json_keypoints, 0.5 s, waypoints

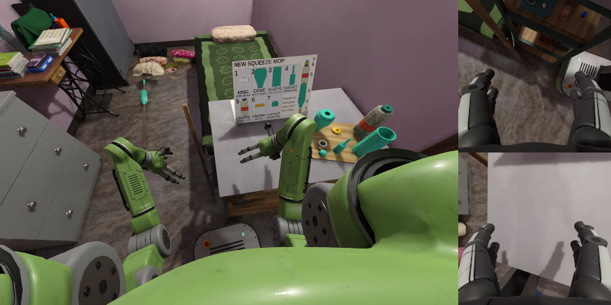R 403 -213 878, 26 28 -92, 7 -96 -27, 126, tips 18 -74 147, 18 74 147, -18 74 147, -18 -74 147. L 468 165 807, 14 -39 -91, -95 -32 0, 126, tips 18 74 147, 18 -74 147, -18 -74 147, -18 74 147. Base. Camera 98 -16 1470, 50 -12 -86, -23 -97 0
{"right": {"points": [371.1, -246.8, 988.3, 397.4, -143.1, 897.3, 408.1, -283.3, 857.8], "thumb": [18.4, -73.8, 146.7], "index": [18.4, 73.6, 146.7], "middle": [-18.4, 73.6, 146.7], "ring": [-18.4, -73.6, 146.7]}, "left": {"points": [452.0, 212.1, 915.8, 399.0, 141.6, 806.4, 537.6, 187.9, 807.1], "thumb": [18.4, 74.0, 146.6], "index": [18.4, -74.1, 146.5], "middle": [-18.4, -74.1, 146.5], "ring": [-18.4, 74.1, 146.5]}, "base": [0.0, 0.0, 0.000]}

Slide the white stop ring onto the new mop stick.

{"right": {"points": [371.0, -246.6, 980.7, 397.3, -142.9, 889.6, 408.1, -283.2, 850.2]}, "left": {"points": [452.3, 212.5, 908.6, 399.6, 142.2, 799.1, 538.2, 188.4, 800.1]}, "base": [0.0, 0.1, 0.000]}
